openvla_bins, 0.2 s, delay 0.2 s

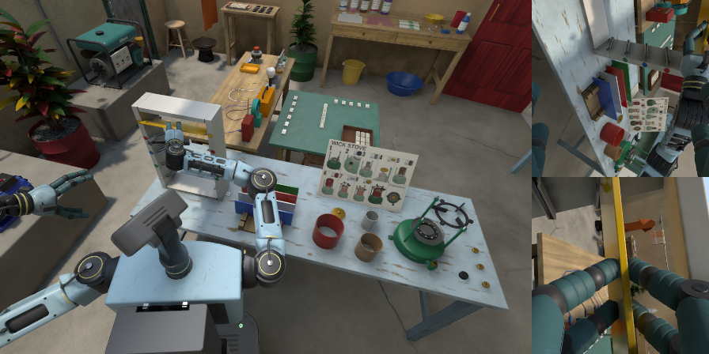R -371 -195 1071, -30 -59 75, 18 -81 -56, 0, tips 19 -6 131, 19 9 131, -19 8 131, -19 -7 131. L -564 54 824, 48 -12 87, 28 -92 -28, 112, tips 19 66 131, 19 -66 131, -19 -66 131, -19 66 131. Base. Camera 1098, 3 -68 -73

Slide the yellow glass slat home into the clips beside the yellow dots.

130 125 136 128 128 128 0 128 128 128 128 128 128 128 128 128 128 128 128 128 128 128 128 128 128 255 128 128 128 128 128 128 128 128 128 128 128 128 128 128 128
